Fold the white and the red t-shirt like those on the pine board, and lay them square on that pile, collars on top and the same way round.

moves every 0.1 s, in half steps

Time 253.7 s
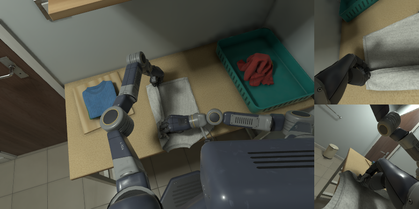C562 R492713324443582496418443494000t512546621i517558626m503557625r487551622l473553610e618680317 L480715393480597487420476445000t517455622i522442625m504446624r488448622l473446609e453650313

Rt502489503i502501499m501503500r500508500l499509500 L502498499t498511503i499498500m500495501r500492500l500494500
R504498498t501487503i500502499r500508500l500505499 L504498500t498512503i500497500m500494501r500492500l500494500
Rt501483503i500506500m500506500r500508500l500506500 L504498500t499513502i500494500m500493500r500493500l500493500
R505498497t501490501i501505500m500504500r500504500l500505500 L504498500t500506500i500496500m500496500l500495500
R506498499t500493500i500506500m500506500r500506500l500508500 L504498500t500506500i500495500m500495500r500494500l500493500
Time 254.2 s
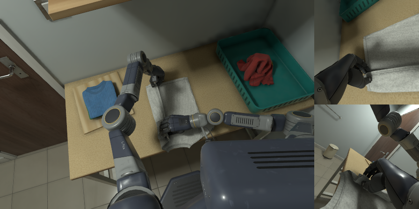C562 R493712324443582496418443494018t515530625i521563625m504563625r487563622l472563609e619679316 L481715394480597486420476445017t515469625i521438625m504438625r488437622l472436609e455650314

R506496499t500498500i500503500m500503500r500503500 L506498499t500502500i500497500r500497500l500496500
R506496499t500496500i500505500m500505500r500506500l500506500e504496500 L507496501t500505500i500495500m500495500r500495500l500494500
R508496498m500504500l500504500e504496500 L508496502t500503500i500497500l500497500
R509492500t500495500i500505500m500505500r500506500l500505500e506498499 L511494503t500506500i500494500m500494500r500494500l500495500
R511486499t500497500r500503500e509494500 L511490503t500503500i500497500m500497500r500497500l500497500
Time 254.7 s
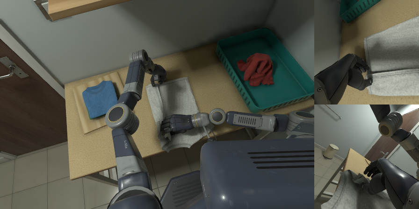C562 R495712324443582496418443494028t515525624i521568625m504568625r487569622l472571609e621679315 L482714395480597486420476445026t515474624i521432625m504432625r488432622l473430609e459649315

R513476500t500495500i500505500m500505500r500505500l500506500e513484502 L517478507t500506500i500494500m500494500r500494500l500494500
R518466499l500504500e516476505 L520468507t500503500i500497500m500497500r500497500l500497500
R522464502499500498500t500495500i500505500m500505500r500505500l500505500e521470509 L518466504t500506500i500495500m500495500r500495500l500495500
R523468505500502496500e521462514 L510466501502498499500
R524470507500506491500e522438527 L503470496503496496500
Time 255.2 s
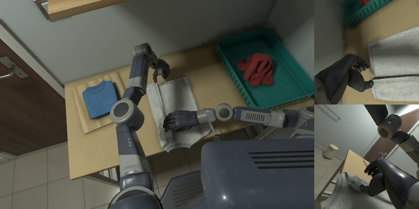C562 R500703325444583496417444494042t515519624i521575625m504575625r487576622l472578609e626671317 L487707398481597487420476444041t515481624i521425625m504425625r488424622l473422609e463645317

R524474507498510488500 L498472492504494495500
R525476509497510486500 L496474489504494495500
R527474512499510485500t500499500 L496474484504494495500r500499500e457494487
R530474518499510485500 L496476480504494495500
R531476520499510485500 L495476478504494495500
